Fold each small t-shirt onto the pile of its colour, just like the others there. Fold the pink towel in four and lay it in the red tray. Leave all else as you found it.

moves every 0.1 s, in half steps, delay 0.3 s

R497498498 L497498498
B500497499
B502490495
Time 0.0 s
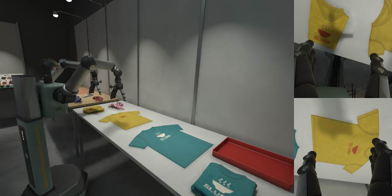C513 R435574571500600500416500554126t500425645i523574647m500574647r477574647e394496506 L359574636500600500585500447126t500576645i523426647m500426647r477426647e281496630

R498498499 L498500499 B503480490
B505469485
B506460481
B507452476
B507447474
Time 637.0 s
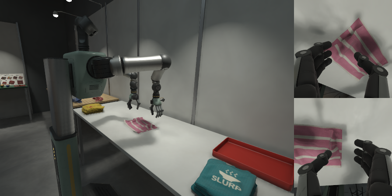C513 R519601537500600499564499424053t500464645i523534646m500534647r477535647e522493472 L468601585500600500598500482053t500536645i523466647m500465647r477466647e404500608

R494496513500502500500 L495498478500464500500
R492502514 L494504475500464500500
R490508513500502500500 L492506476500466500500e508506495
R492504516500502500500 L493502477500466500500e513490491
R492502516500502500500 L493502477500466500500
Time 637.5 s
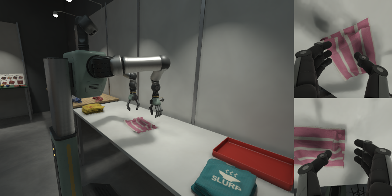C513 R517603541500600499563499423053t500464645i523535646m500534647r477535647e521495475 L467603578500600500598500518053t500536645i523466647m500465647r477466647e406501607

R490502520500502500500 L494502475500466500500
R487506520500502500500 L494506475500464500500
R489504521 L496506476500464500500
R487504520500502500500 L495504478500468500500
R491502511 L495502485500480500500
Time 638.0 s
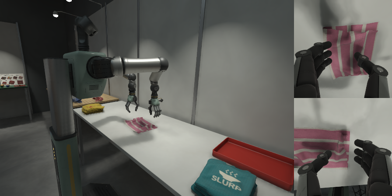C513 R515604546500600499562499421053t500464645i523535646m500534647r477535647e519497480 L465604572500600500587500549053t500536645i523466647m500465647r477466647e408501606

hold
hold
hold
R495500508501502498500 L499502490500486500500
R488504519 L497504482500472500500
R486506522500502500500 L496506476500466500500
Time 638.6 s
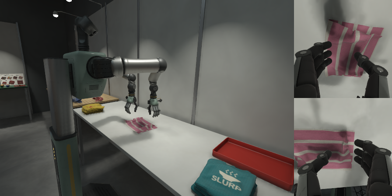C513 R513605548500600499561499421053t500464645i523535646m500534647r477535647e518498483 L465605570500600500580500559053t500536645i523466647m500465647r477466647e408503605

R486506522 L498506477500464500500
R487506520500502500500 L498508477500464500500e519498488
R486506519 L499506478500466500500e522488488
R488506516500502500500 L498506480500466500500e515500491
R486508515500504500500 L497508479500466500500e513512491
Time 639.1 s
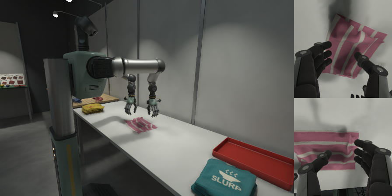C513 R511607554500600499560499420053t500464645i523535646m500534647r477535647e515500488 L465606565500600500561500579053t500536645i523466647m500465647r477466647e411506604

R488508516 L498508480500466500500
R488510516 L500510481500466500500
R488512511 L500512481500466500500
R488510511501502498500 L503512480500464500500
R488512511 L502512482500464500500
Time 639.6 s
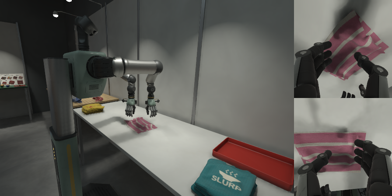C513 R508609559500600499558499419053t500464645i523535646m500534647r477535647e511503493 L465609559500600500530500595053t500536645i523466647m500465647r477466647e414507601

R487514513502502501500 L500514481500466500500
R487516513 L502516482500466500500
R487516513500502500500 L502516482500466500500e515506488
R488516511 L502516482500466500500e518498486
R489516510 L503516483500466500500e516504486
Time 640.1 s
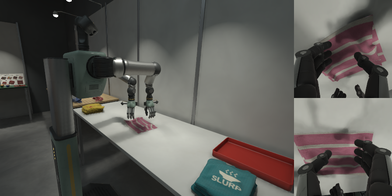C513 R505613562500600500557500418053t500464645i523535646m500534647r477535647e509506497 L466613555500600500500500600053t500536645i523466647m500465647r477466647e416513599

R489518510 L503518483500466500500e514518485
R489520510500502500500 L503520483500464500500e510522487
R488520511 L503520483501466498500
R489520510500502500500 L503520483501466498500
R491516506 L501516487500472500500
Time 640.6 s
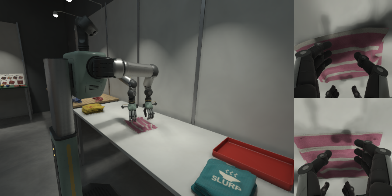C513 R502618566500600499556500417053t500464645i523535646m500534647r477535647e505510501 L467618550500600500468500595053t500536645i523466647m500465647r477466647e420515596

R493512503 L503510492500480500500
R496504502 L500506496
L499502497500498500500
hold
hold
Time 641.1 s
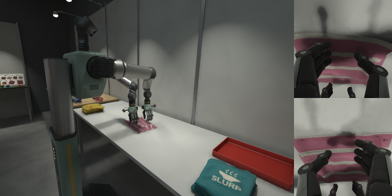C513 R500623568499600499555500417053t500464645i523535646m500534647r477535647e502513504 L468623547500600500445500584053t500536645i523466647m500465647r477466647e421520594

R498504496501502498500 L498502499
R497510498 L498508499
R495516497 L498516499
R495520497 L500520500
R495518497501500498500 L500518500
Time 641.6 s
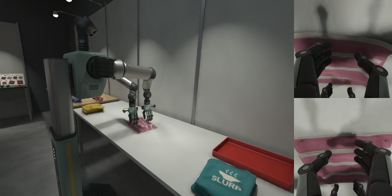C513 R500624568500600499555500416053t500464645i523535646m500534647r477535647e502514504 L468624547500600500445500584053t500536645i523466647m500465647r477466647e421521593

R497512498 L499512497
R498504496 L499506497
hold
R499498497
hold
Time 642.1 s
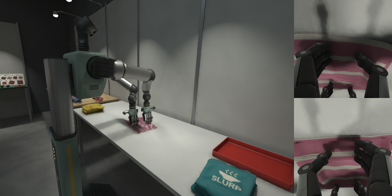C513 R499628568501600500555500416053t500464645i523535646m500534647r477535647e501517504 L468628547500600500445500584053t500536645i523466647m500465647r477466647e421523592

hold
R498502499 L498500499
R498504499 L498504499
R497506498 L498506499
R499506497 L498504499
R499506497 L497504498
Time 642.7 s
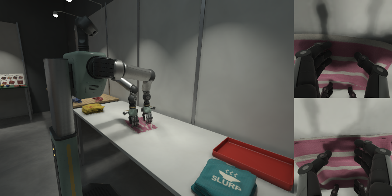C513 R499629568501600500555500416053t500464645i523535646m500534647r477535647e501517504 L468629548500600500445500584053t500536645i523466647m500465647r477466647e421524592

R499506497 L497506498
R498506499 L498506499
R498506499502500501500m500501500 L498506499r500499500
Li500499500
L498506499m500499500
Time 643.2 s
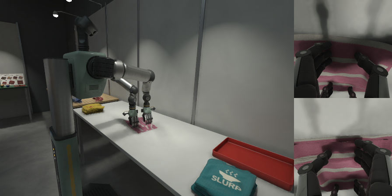C513 R499630568501600500554499416053t500464645i523534646m500534646r477534647e500518505 L468630547500600500445500584053t500536645i523466647m500465647r477466647e421524592

hold
Li500498500r500498500
Ri500501501 Lt500501500
Lr500498501
Rt500502500i500499501m500499500r500498500 Lt500498500i500501501m500501501r500501501
Rt500505500i500495500m500495500r500495500 Lt500495500i500504501m500504501r500504501
Li500505500m500505500r500505500
Rt500505500m500495500r500495500 Lt500495500i500505500m500505500r500505500
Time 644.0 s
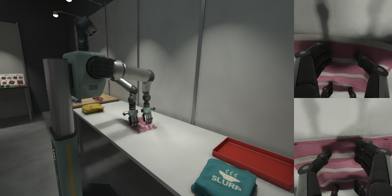C513 R499630568501600500554499416053t500464645i523535646m500534646r477535647e500518505 L468630547501600499445501584052t500536645i523466647m500466647r477466646e421525592

R497504498t500505500i500496501m500495500r500495500 Lt500495500i500505500m500505500r500505500
Rt500505500i500496501r500495500 Lt500495500i500505500m500505500r500505500
Rt500505500i500496501m500495500r500495500 L496504502t500494500i500505500m500505500r500505500
Rt500506500i500495500m500495500r500495500 Lt500494500i500505500m500505500r500505500
Rt500505500i500495500m500495500r500495500 Lt500494500i500505500m500505500r500504500
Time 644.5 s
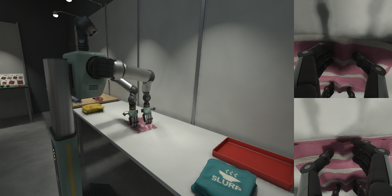C513 R500630568501600500554499416041t500470645i523530646m500529646r477529647e500518505 L469630547501600499445501584041t500530645i523472647m500472646r477472646e421525592

Rt500506500i500495500m500495500r500495500 Lt500494500i500505500m500505500r500504500
Rt500506500i500496500m500496500r500495500 L496506500t500494499i500505500m500504500r500504500
R497506498t500506500i500496500m500496500r500495500 Lt500494499i500504500m500504500r500504500
Rt500506500i500496501m500496500r500495500 Lt500495500i500504501m500504501r500504501
Rt500506500m500496500r500495500 Lt500496500i500504500m500504500
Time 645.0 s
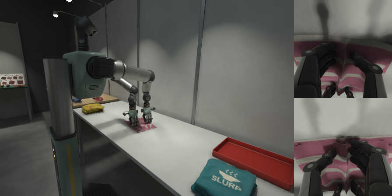C513 R500630568501600500554500416026t500478645i523524646m500522646r477522646e500518505 L469630547500600500445501584025t500522645i523479646m500479646r477478646e421525592

Rt500505499i500496500m500496500r500495500 L496504502t500496500i500504500m500504500r500504500
Rt500506500i500496500m500496500r500495500 L496506502t500495500i500505500m500505500r500505500
Rt500505500i500496500m500496500r500495500
Rt500505500i500497501m500496500r500496500 Lt500495500i500504500m500504500r500504500
Rt500506500i500497501m500496500r500495500 Lt500495500i500504500m500504500r500504500
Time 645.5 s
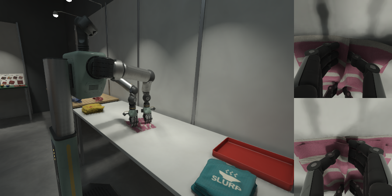C513 R499630568501600500554500416014t500486645i523518646m500517646r477515646e501518504 L469630547500600499445501584014t500516645i523485646m500484646r477484646e421525592

Rt500501499i500496500m500495500r500495500 Lt500494499i500505500m500504500r500504500
Rt500501499i500496500r500495500 Lt500499499m500500501r500504500
R499506497i500496500m500499500r500495500 L497504501i500505500r500504500
Ri500496501r500495500 Li500505500r500505500
Ri500496501r500494500 Li500506500r500505500
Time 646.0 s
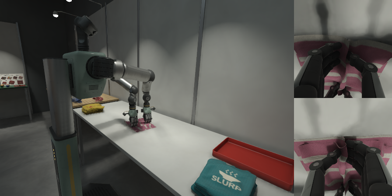C513 R499630568501600501554500416011t500486646i523514646m500515647r477510647e501518504 L468630547500600500445500584012t500515646i523489647m500485647r477488646e421525592

Ri500495500r500494499 L494506501i500506500r500505500
Ri500495500r500493499 Li500506500m500499500r500506500
R496504500i500495500 Lt500499500i500507500r500506500
Ri500495500r500497499 L496506502i500505499r500507499
R498506499t500510496i500496498m500495498r500495497 Lt500495498m500503499r500503498
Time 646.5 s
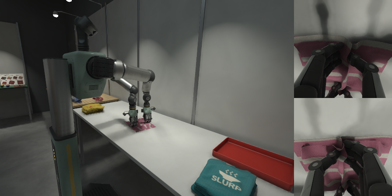C513 R500630568501600501554500416011t500486645i523509647m500514647r477505647e501518504 L469630547500600500445500584012t500516645i523495647m500486647r477492647e421525592

Rt500518492i500493496m500491497r500491495 Lt500485494i500507496m500508497r500507496
Rt500524488i500489495m500488496r500488494 L496504500t500477489i500511494m500512495r500511494
R497504498 Lt500476488i500512494m500511496r500512495
Ri500491496m500489496 L497504498
L495506497i500508496
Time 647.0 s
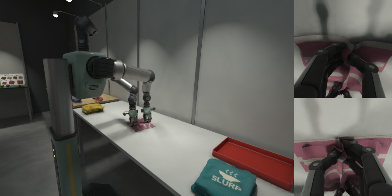C513 R499630568501600501555500416006t500489644i523506645m500513646r477502646e501518504 L469630548500600500445500584005t500513644i523500646m500490645r477497645e421525592

hold
R499506497
hold
hold
hold
L495506497
hold
R499504497
hold
hold
R499506497
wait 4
R499504497
hold
R499506497
hold
hold
hold
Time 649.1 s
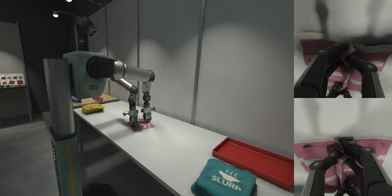C513 R499630568500600501555500416005t500490644i523504645m500513646r477502646e501518504 L469630548500600500445500584004t500511644i523503644m500490645r477498646e421525592

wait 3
R499500497 L494502499
R499494497 L494498499
R501486498 L492490497
R501480498499500502500m500489496r500489495 L493484496m500511496
R501476498 L495480497
R500474500 L495478497t500483491
R500472500 L495476497
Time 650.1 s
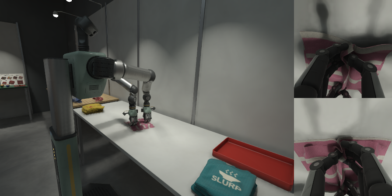C513 R499628568500600500555500416004t500490644i523504645m500512645r477502646e501517504 L468628548500600500445500584003t500509643i523504644m500488646r477500645e421524593

R500474500 L498476496
R503474499 L497476498
R503474499 L497478498
R501474498 L497476498e503480502
R501474498 L495476497e507472500
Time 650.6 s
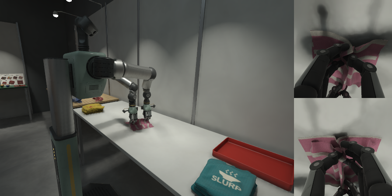C513 R499622568499600500555500416004t500490644i523504645m500512645r477502646e503513503 L468622548500600500445500584002t500508643i523505643m500488646r477500645e420520594

R500474500 L495476497e507468500
R500474500 L497476498e503470502
R502478501 L497480498
R502484501 L497486498
L495492497
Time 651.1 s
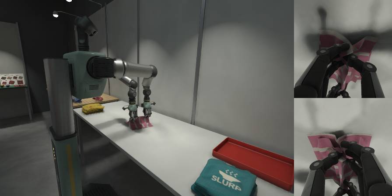C513 R499615568499600500555500416004t500490644i523504645m500512645r477502646e504509502 L468616548500600500445500584002t500508643i523506643m500488646r477500645e421513594

hold
R501496498 L497498498
hold
Li500505498
L497496498
R501486498 L497488498
R501474498499502497500 L497476498t500483491m500513495
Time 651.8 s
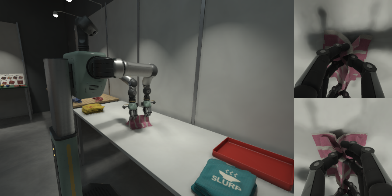C513 R499614568499600500555500416004t500490644i523504645m500512645r477502646e505508502 L468614548500600500445500584002t500508643i523506643m500488646r477500645e421512595

R499462497 L498462499e501468503
R498454499 L498454499e506446499
R499446497501502498500 L498450499500502500500r500508496
R499444497501504498500 L498448499500504500500e500446500
R499446494501508498500 L496446502502506501500r500508496e500442496
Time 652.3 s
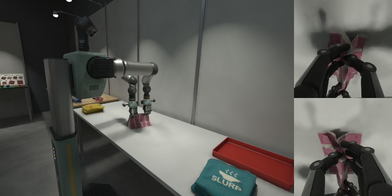C513 R499608568500600499554499416004t500490644i523504645m500512645r477502646e506503501 L468607548500600500445500584002t500508643i523507643m500488647r477501645e422505595

R501442494500510500500e504468490 L495444504502510501500e497446498
R503444492500512500500e500458493 L493446503499512502500e489456503
R503446492500512500500e499458494 L494446506500512500500e487450501
R504456490500514500500e503472492 L493458507500512500500e492450495
R505464489500516500500e501474491 L494468506500516500500e493460496
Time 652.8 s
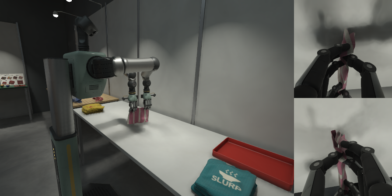C513 R500592567501600500547500412004t500491644i523504645m500512645r477502646e507493498 L468592549500600500453500588002t500507642i523507643m500488647r477501645e420491595

R506472487500520500500e502474489 L496474507502520501500
R507476485503524499500e507482485 L495478511503524502500
R508478484503526499500m500489496 L497480512503526502500
R509480482504528500500 L499482513503526499500
R510482480503528502500i500493497 L499482516503526499500
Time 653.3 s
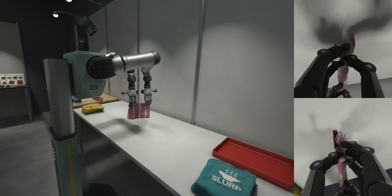C513 R501584564501600501533501406004t500491644i523504645m500512646r477502646e509486494 L467584551500600501467499594002t500507642i523507643m500488647r477501645e418480594

R511484479502528501500e510488480 L501484517504528500500r500508496
R508486479503526499500e506482483 L503486518504526500500
R508488479503526499500t500520489e508486479 L504488517503526499500
R508490479503526499500 L504490517502526501500
R508490479503528499500 L505490515503526502500
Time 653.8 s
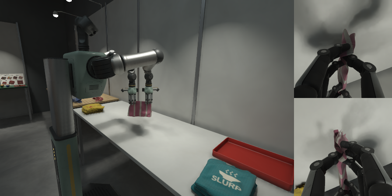C513 R504580559501600504508504400004t500491644i523503645m500512646r477502646e513483487 L468580556500600505492495600002t500507642i523507643m500488647r477501645e416476594

R507490481503528499500 L508492514504526500500
R507492481503526499500 L510492511506526499500
R504494482503526499500 L510492511504526498500
R504494482503526499500r500489495 L510494511504526498500
R503494483504528498500e504492486 L509494513504526498500i500504498
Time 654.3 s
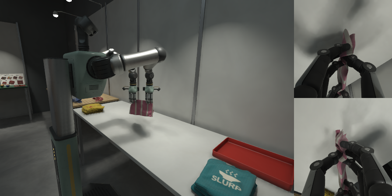C513 R506578554503600507480507402004t500491644i523503644m500512646r477502646e516482480 L471578560502600508520492598002t500507642i523507643m500488647r477501645e416473593

R502496482504528498500e499482490 L511494512504526498500
R502494482504526498500e501486487 L513494513504526498500
R502494482504526498500 L513494513504526498500
R500496481502526497500 L514494511504526498500
R500496481502526497500 L516496512504526498500
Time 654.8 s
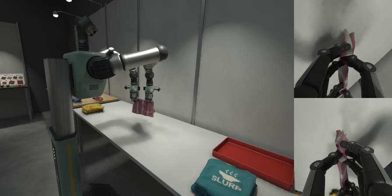C513 R507576550506599509459511409004t500491644i523502644m500512646r477502646e518480475 L474577564505599510541489591002t500507642i523508643m500488647r477501645e415471592

R500496481504526498500i500494497 L516496512504526498500
R499496483503526499500 L518496513504526498500
R499496483503528499500 L519496512504526498500
R497498482504526498500e499490494 L517498511504526498500
R497498486502520497500e496484500 L515498510504520498500
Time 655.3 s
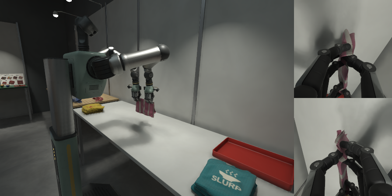C513 R508576546510599511438515423004t500491644i523502644m500512646r477501646e520480471 L479576567509599511562485577002t500507642i523508643m500488647r477501645e416469591

R497496489501514498500e494484501 L509498508504514498500
R497498493500508500500 L504498505501508498500
hold
hold
hold
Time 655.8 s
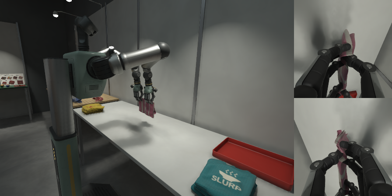C513 R508575543513599511426517435004t500491644i523502644m500512646r477501646e519477469 L484576569513598512574483565001t500507642i523508643m500488647r477501645e416469591

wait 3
B500498500
B501494499
B502487497
B502480496
B503474495
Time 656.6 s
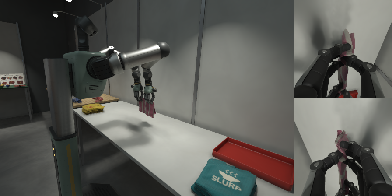C513 R508575542513599511426517435004t500491644i523502644m500512646r477501646e520477468 L484576569513598511574483565001t500507642i523508643m500488647r477501645e417469590

B504468494
B505463493
B505457492
B505452491
B506448490
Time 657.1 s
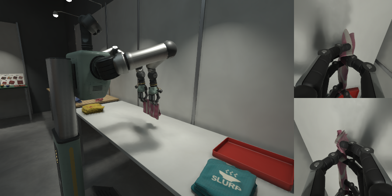C513 R523575528513599510425517436004t500491644i523502644m500512646r477501646e531477456 L499576555513598511576483563001t500507642i523508643m500488647r477501645e431469579

B507444489
B507441489
B507436488
B507434487
B507432487
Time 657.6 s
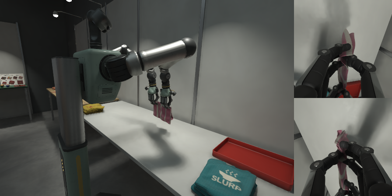C513 R545575505513599510422517439004t500491644i523502644m500512646r477501646e552477431 L522576533514598511578483560001t500507642i523508643m500488647r477501645e456469558

B508431487
B508430487
B508430486
B508430487
B508431487
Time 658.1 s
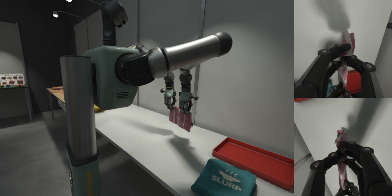C513 R573575471514599509420517443004t500491644i523502644m500512646r477501646e577477397 L552576500514598510581483557001t500507642i523508643m500488647r477501645e487469529

R498498499 B507432487
B507434487
B507438488
B507441489
B506444489
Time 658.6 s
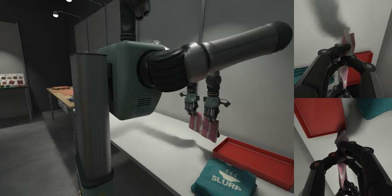C513 R601576437514599509417517447004t500491644i523502644m500512646r477501646e600477362 L581576466514598510583483552001t500507642i523508643m500488647r477501645e517469498

B506448490
B506454491
B505459492
B504464493
B504470495
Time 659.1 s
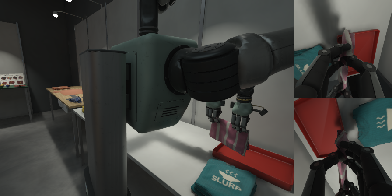C513 R621576408514599508415517450004t500491644i523502644m500512646r477501646e617477334 L602576439515598509585483549001t500507642i523508643m500488647r477501645e540469473

Rm500488496 B503476496
B502482496
B501488497
B501494499
hold
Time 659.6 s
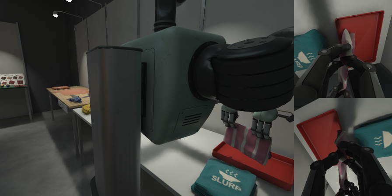C513 R631576392515599508414517452004t500491644i523502644m500512646r477501646e626477319 L614576423515598509586483547001t500507642i523508643m500488647r477501645e551469460

hold
hold
hold
hold
R498498499500500500500 L498498499500500500500
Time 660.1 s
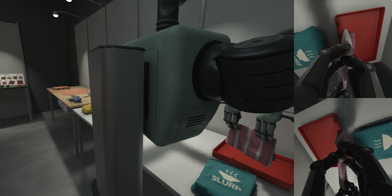C513 R632575392515599508414517452004t500491644i523502644m500512646r477501646e627477318 L614576423515598508586483547001t500507642i523508643m500488647r477501645e553469459

hold
hold
hold
hold
hold
